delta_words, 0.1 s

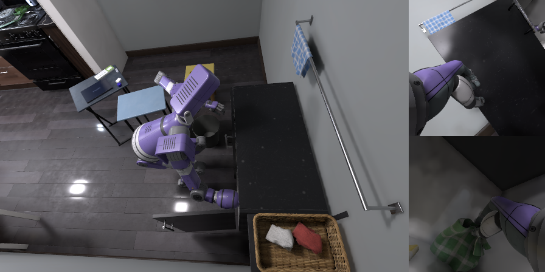R 295 1194 245, 87 47 -12, 47 -88 -7, 0, tips 13 36 125, 20 51 126, 3 51 126, -13 47 122. L -48 1191 929, 60 77 -24, -71 64 29, 30, tips 15 -24 124, 21 -70 125, 4 -70 125, -13 -70 122. Base. Camera 1750, -13 84 52, 99 15 0

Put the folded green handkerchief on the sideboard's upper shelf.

R left 8 down 6 tipleft 1 open 1t505527489i499484493m501492496r500500499 L close 1t500500500m500500500 B500500500
